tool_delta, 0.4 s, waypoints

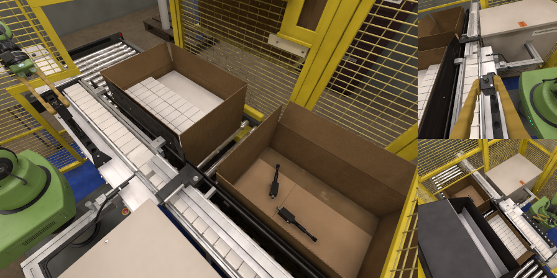R -510 464 495, 55 70 -46, -64 0 -77, 29. Camera 1515, 0 79 61, 100 0 0

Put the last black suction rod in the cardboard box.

R590404476500500534472
